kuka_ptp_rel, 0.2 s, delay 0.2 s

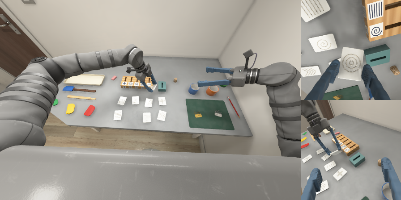R joints 6 49 9 118 -109 84 -57, 496 -264 260, 44 76 -47, 84 -54 -7, 124. L joints 78 29 -90 94 -113 75 106, 539 8 115, 2 -38 -93, 90 -40 18, 48. Camera 89 3 653, 54 2 -84, 4 -100 0

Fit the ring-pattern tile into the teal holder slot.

L: PTP_REL {A1 -3.24, A2 -2.15, A3 3.94, A4 -6.94, A5 5.49, A6 -1.67, A7 -3.77}
L: GRIP(38.1)
